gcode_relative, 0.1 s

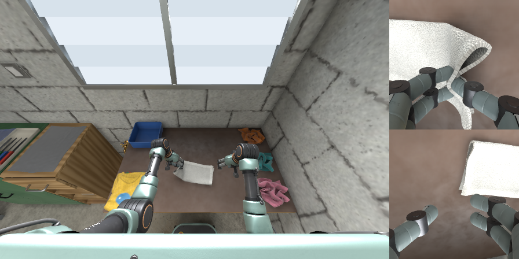R 441 -174 162, 17 17 -97, -2 98 17, 36, tips 0 -27 146, 12 26 146, -12 26 146. L 480 99 74, -7 -34 -94, 15 92 -35, 0, tips 0 5 141, 12 -8 145, -12 -6 144. Base. Head 0 50. Camera 130 0 858, 64 0 -77, 0 -100 0

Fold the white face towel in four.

T1 G91 G1 X0.0 Y0.0 Z0.0 A0.0 B0.0 C0.0 S36.4
T2 G91 G1 X0.6 Y1.5 Z-0.1
M100 (base) -0.8 -1.2 0.0
